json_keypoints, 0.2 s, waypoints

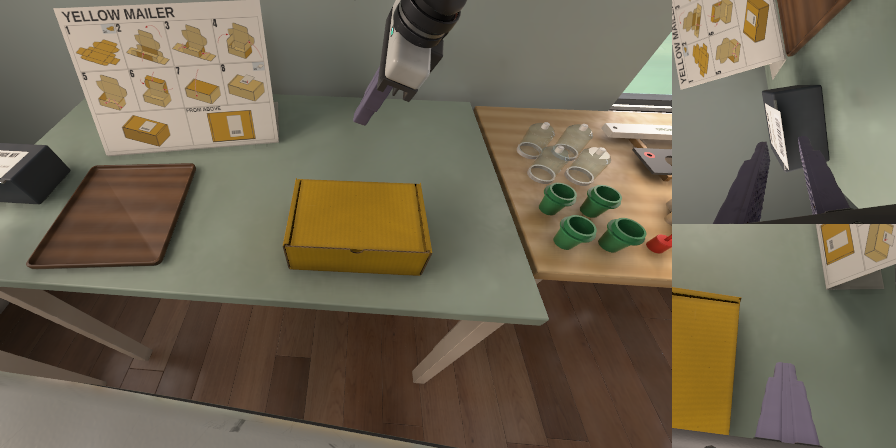R 598 33 193, 26 35 -90, 96 -1 27, 0. L 395 755 84, 96 7 -25, -25 -2 -97, 34. Base. Head 8 53. Camera 144 11 482, 60 9 -80, 15 -99 0
{"right": {"points": [566.6, -8.7, 301.3, 588.1, 33.3, 190.6, 607.4, 33.1, 196.0]}, "left": {"points": [279.2, 746.8, 114.3, 388.2, 754.9, 57.9, 401.7, 756.1, 109.8]}, "base": [0.0, 0.0, 0.000], "head": [0.148, 0.920]}

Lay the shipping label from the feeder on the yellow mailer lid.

{"right": {"points": [566.5, -8.9, 301.3, 588.0, 33.2, 190.5, 607.2, 33.0, 196.0]}, "left": {"points": [313.2, 749.6, 112.4, 421.8, 757.5, 55.3, 435.7, 758.4, 107.1]}, "base": [0.2, 0.0, 0.000], "head": [0.147, 0.919]}
